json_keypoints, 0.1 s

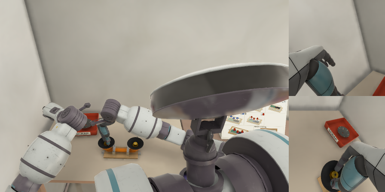R 690 130 106, -26 -6 -96, 94 19 -27, 12, tips 21 35 153, 24 79 155, 9 56 79. L 738 362 281, 49 12 -86, -59 -68 -43, 72, tips 21 5 153, 21 -121 154, 9 -55 93. Base. Camera -144 243 980, 77 -30 -57, -34 -94 4
{"right": {"points": [721.1, 137.4, 221.7, 674.5, 126.7, 110.5, 705.1, 132.8, 101.8], "thumb": [21.1, 34.8, 153.5], "index": [23.9, 79.5, 155.3], "middle": [9.1, 55.8, 78.6]}, "left": {"points": [678.9, 347.5, 384.8, 710.2, 330.1, 261.2, 764.9, 393.3, 300.8], "thumb": [21.1, 5.0, 153.3], "index": [20.7, -121.0, 154.4], "middle": [8.9, -54.7, 93.0]}, "base": [0.0, 0.0, 0.000]}

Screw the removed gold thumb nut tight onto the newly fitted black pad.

{"right": {"points": [725.2, 129.8, 222.2, 669.1, 115.3, 115.7, 701.2, 122.9, 103.5], "thumb": [21.2, 32.8, 153.5], "index": [23.2, 81.1, 154.9]}, "left": {"points": [678.8, 347.4, 384.2, 710.0, 329.9, 260.7, 764.8, 393.1, 300.2], "thumb": [21.1, 5.1, 153.2], "middle": [8.9, -54.7, 93.1]}, "base": [-0.1, 0.0, 0.000]}
